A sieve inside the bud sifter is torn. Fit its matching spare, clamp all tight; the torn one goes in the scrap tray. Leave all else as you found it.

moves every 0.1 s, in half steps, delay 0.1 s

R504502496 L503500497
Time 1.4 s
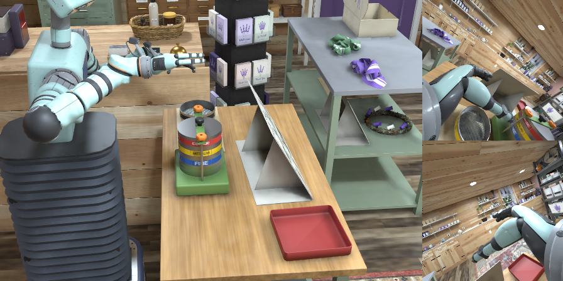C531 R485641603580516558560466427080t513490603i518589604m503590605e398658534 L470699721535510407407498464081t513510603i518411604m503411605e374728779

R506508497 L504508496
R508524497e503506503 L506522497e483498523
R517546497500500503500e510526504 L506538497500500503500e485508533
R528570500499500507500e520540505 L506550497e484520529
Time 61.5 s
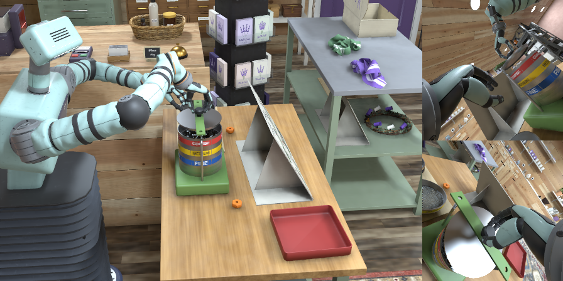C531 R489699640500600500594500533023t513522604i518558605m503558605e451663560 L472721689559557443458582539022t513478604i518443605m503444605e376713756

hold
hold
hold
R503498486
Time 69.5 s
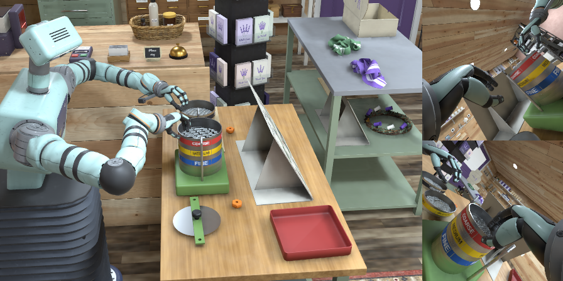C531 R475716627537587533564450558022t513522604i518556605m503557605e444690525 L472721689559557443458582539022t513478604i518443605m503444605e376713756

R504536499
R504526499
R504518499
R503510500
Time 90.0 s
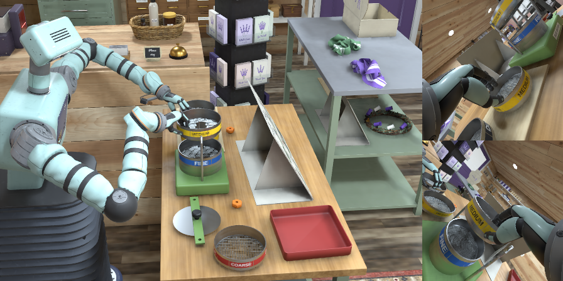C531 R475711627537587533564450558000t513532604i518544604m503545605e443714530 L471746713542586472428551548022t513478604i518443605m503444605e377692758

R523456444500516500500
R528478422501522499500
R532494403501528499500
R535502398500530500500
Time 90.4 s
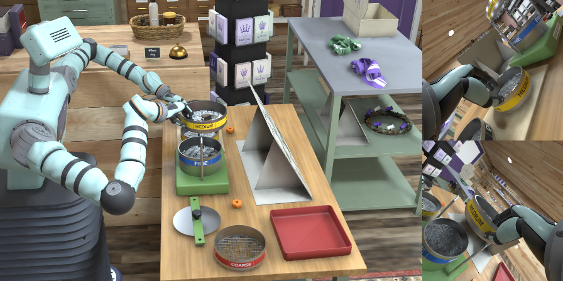C531 R480701616540587529571451551000t513533604i518544604m503545605e441706523 L471746713542586472429551548022t513478604i518443605m503444605e377692758

R535502398500530500500
R535504400500530500500
R539508405500530500500
R552518420500530500500
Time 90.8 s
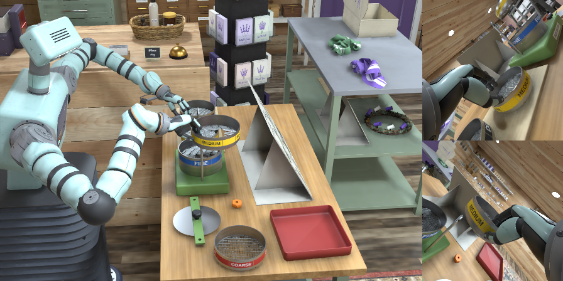C531 R487701593545587520580451533000t513533604i518544604m503545605e431702510 L471746713542586472428551548022t513478604i518443605m503444605e377692758

R567530439499530499500
R578544459499530499500
R590552473501532499500
R593558479501530499500
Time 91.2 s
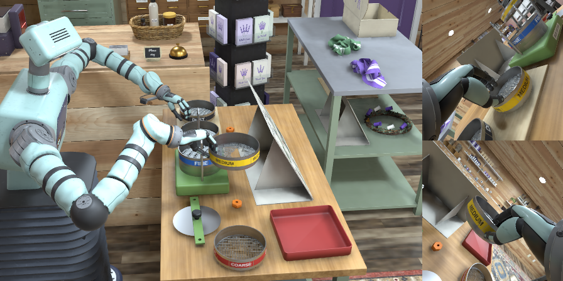C531 R500707578548587509586451515000t513533604i518544604m503545605e429705509 L471746713542586472428551548022t513478604i518443605m503444605e377692758

R592558480499530499500e526526536
R593558481499530499500e529524542
R594558480500530497500t503514495i499494498e528524546
R594560480500530497500e529522550
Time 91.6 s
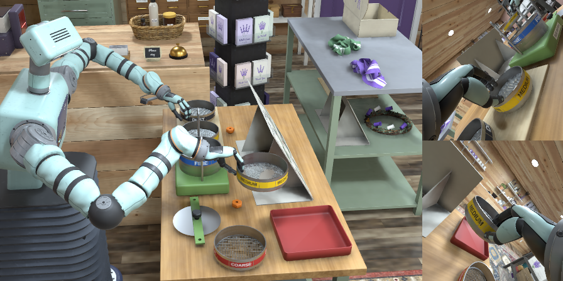C531 R520719573548588498587452495000t513533604i518544604m503545605e436712519 L471746713542586472428551548022t513478604i518443605m503444605e377692758

R594558483500530497500e531518557
R594560483500530497500e532512565
R594560483500530497500e532504570
R582564484499526499500e528500569
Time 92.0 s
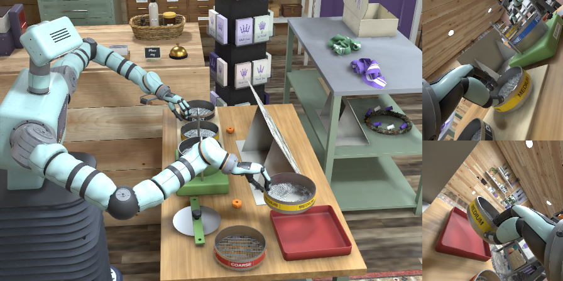C531 R540731568546588487584452474000t513533604i518544605m503544605e445716535 L471746713542586472428551548022t513478604i518443605m503444605e377692758

R568566490499518499500
R547554495499510496500
R525542500499506496500
R514524500499502499500
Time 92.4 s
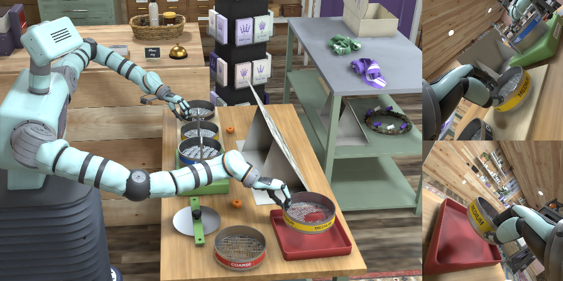C531 R554744565544587480579452462000t513533604i518545605m503544605e451715552 L471746713542586472428551548022t513478604i518443605m503444605e377692758

R510510501
R510506501
hold
hold
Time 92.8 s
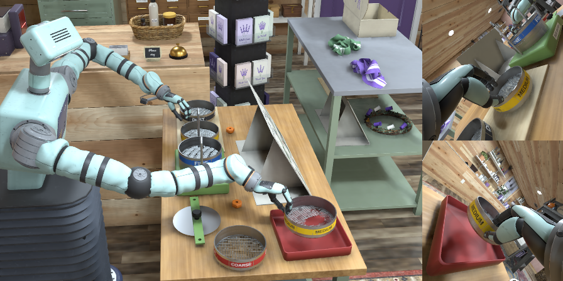C531 R554746565544587479578451462000t513533604i518545605m503544605e451715554 L471746713542586472428551548022t513478604i518443605m503444605e377692758

hold
hold
R507506501
hold
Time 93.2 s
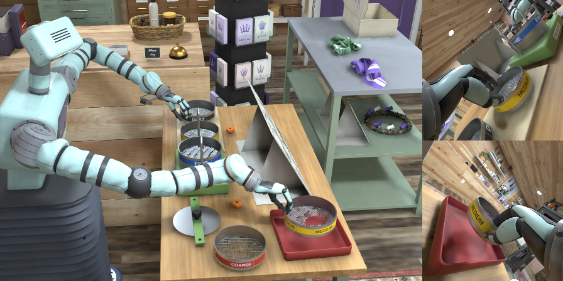C531 R555746565545587479578451462000t513533604i518545605m503544605e451715555 L471746713542586472428551548022t513478604i518443605m503444605e377692758

hold
hold
R516514498
R523526497
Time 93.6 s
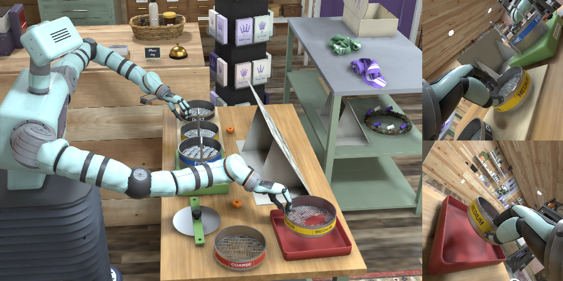C531 R555746565545587479578451462000t513533604i518544605m503544605e451715554 L471746713542586472428551548022t513478604i518443605m503444605e377692758

R524538498
R524546498
R520546500
R517542500
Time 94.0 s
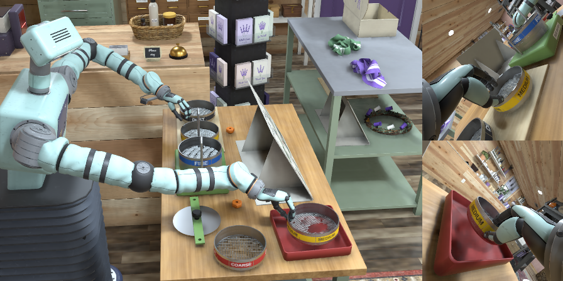C531 R557754565545587479578451462000t513533604i518545605m503544605e452715562 L471746713542586472428551548022t513478604i518443605m503444605e377692758

R516534501
R516526501
Rt501514494
hold
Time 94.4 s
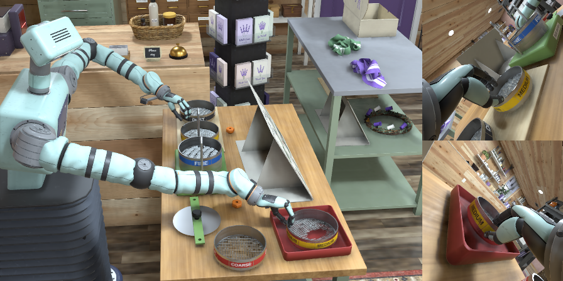C531 R557759565545587480578451462000t513533604i518545605m503544605e452716567 L471746713542586472428551548022t513478604i518443605m503444605e377692758

hold
hold
R518510498
R521510498
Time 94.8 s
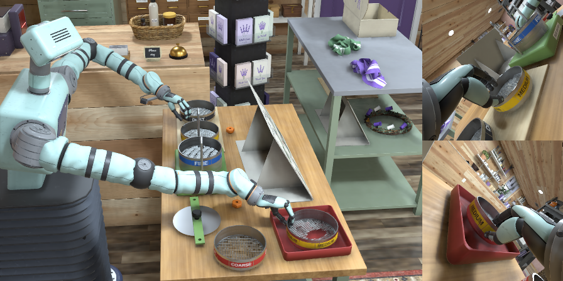C531 R557759565545587479578451462000t513533604i518544605m503544605e452716567 L471746713542586472428551548022t513478604i518443605m503444605e377692758

hold
hold
hold
Rt501508497i499496498m500497498 L508512494
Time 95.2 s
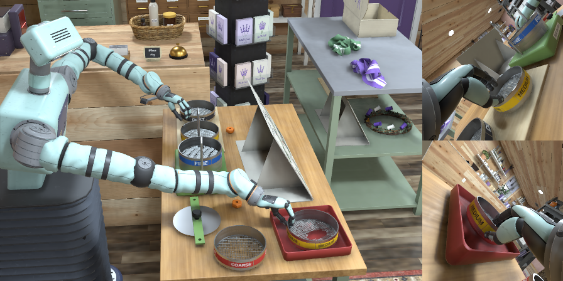C531 R557759565545587479578451462000t513533604i518544605m503544605e452715568 L471746713542586472428551548022t513478604i518443605m503444605e377692758

Rt500501500i500499500m500499500 L510524493500500503500
Rt500499500i500501500m500501500 L510534493
R521510501t500499500i500501500m500502500 L508540494
Rt500499500i500502500m500502500 L506540497501500501500
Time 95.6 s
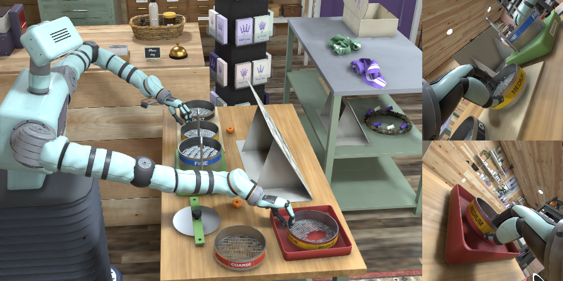C531 R557759565545587479578451462003t513530604i518546605m503545605e452715568 L471751712541587472428550548022t513478604i518443605m503444605e378695758

R521508501t500499500i500503500m500503500 L506536497
R521496501t500495500i500506500m500507500 L506526497
R520484500t500493500i500506500 L506518497t500497500i500503500m500503500
R516464498t500495500 Lt500495500i500505500m500505500
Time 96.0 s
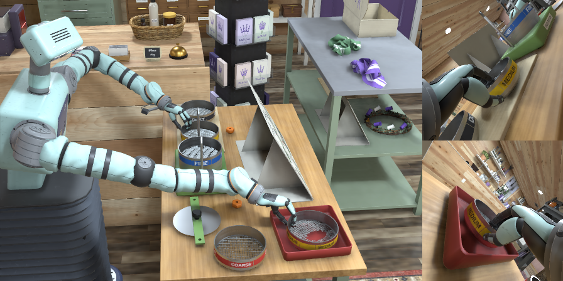C531 R557756565545587479578451462010t512527604i518550605m503551605e452715568 L471758712541587472428550548022t513478604i518443605m503444605e379701758

R511448497500498500500t500498500i500503500m500502500 Li500505500m500505500
R496454487501490501500t500498500i500504500m500504500e485504394 Lt500496500i500506500m500505500
R480470478500482503500e471512372 Lt500496500i500506500m500505500
R464486468500474500500e455516359 Lt500496500i500506500m500505500
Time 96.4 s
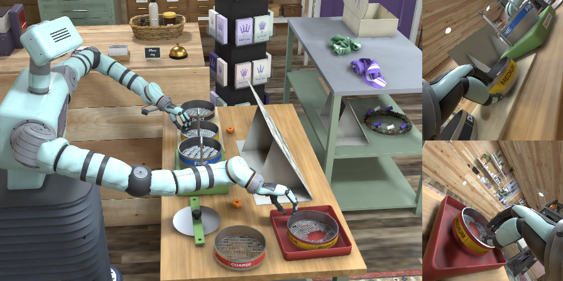C531 R555745563546587481580451466019t512523604i518555605m503555605e451714555 L471758712541587472428550548010t513472604i518450606m503450605e379701758

R454500461500466500500 L507504498t500496500i500506500m500505500
R448506458500464500500 Lt500496500i500501499m500505500
R447510460501464501500 Lt500499500i500504499m500501500
R448508461501462501500 Lt500493497i499508497m500501498
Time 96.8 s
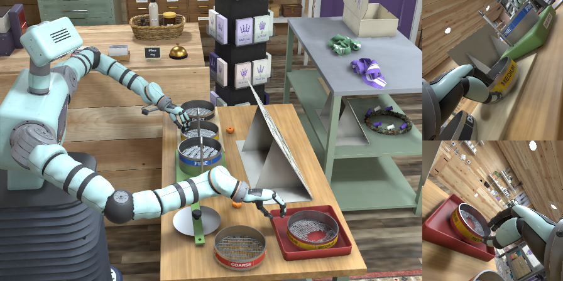C531 R544744555549587492586450487022t512522604i518557605m503557605e442716529 L471758711541587472428549548003t513470605i518452606m503455606e379701758

R450508460501462501500 Lt501487495i499511496m500504497
R448508458501464501500 Lt502484494i499513495m500505497
R448508458501464501500 Lt502485494i499510496
R451510458501462501500 Lm501506497
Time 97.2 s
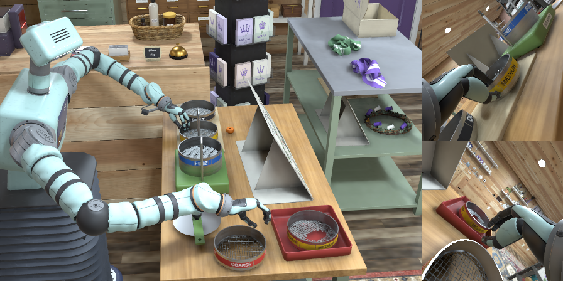C531 R532744547550587505586450511022t512522604i518557605m503557605e430711511 L471758712541587472428549549000t513468604i517457605m503455605e379701758

R451510458501462501500 L506502500t502485494i500508497
R453506457501464501500 L506498500
R453504457501464501500 L507494498
R448504456501464501500 L507484498
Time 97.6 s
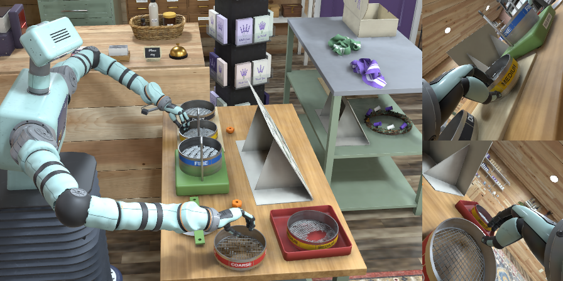C531 R520745539547586518579450534022t512522604i518557605m503557605e421696502 L471757712541587473428549549000t512468604i518457605m504455605e379701758

R447506454503464503500 L508472500
R451512458501466504500 L510458498
R460518464500470503500 L510452496499500499500
R474520475500480503500 L510460496
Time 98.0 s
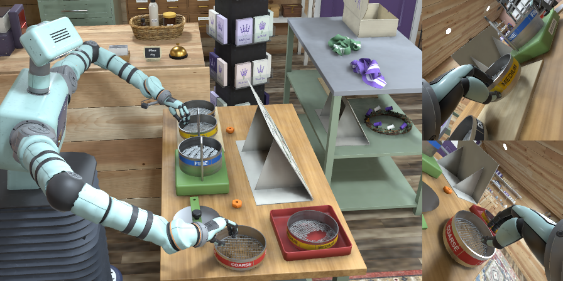C531 R508746531540586530568450553022t512522604i518557605m503557605e419683501 L471750712541587473428549548000t512468604i519457605m504455605e379695758

R487520485500488503500 L510474498
R497512494 L511488500
hold
Lt503485494
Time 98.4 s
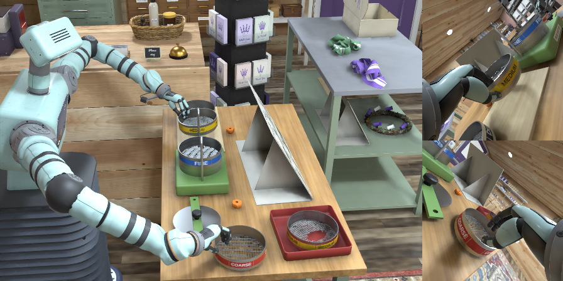C531 R505748529537587533564450558022t512522604i518557605m503557605e418684500 L471744711541587472428549548000t512468604i519457605m504455605e379690758

hold
hold
hold
R501504499
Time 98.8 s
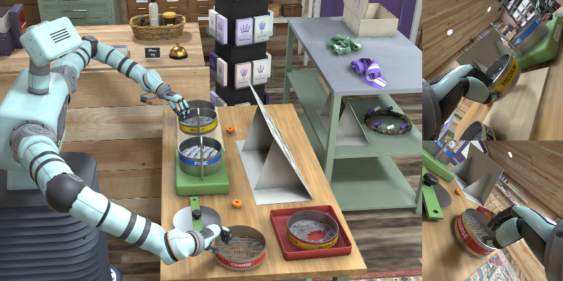C531 R505748529537587533564450558022t512522604i518557605m503557605e419684500 L471744712541587472428550548000t513468604i519457605m504455605e379690758

L511504500
hold
hold
hold
Lt504484494i498507497e479504502
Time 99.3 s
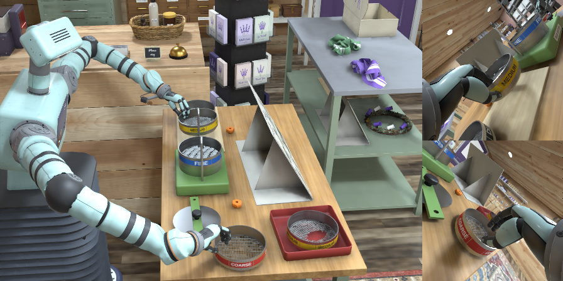C531 R504748529537587533564450558022t512522604i518557605m503557605e418684500 L472745712541587472428550548000t513468604i519457605m504455605e379690758

Le475510503
Le479514502
Le472516503
L507502498e476518502
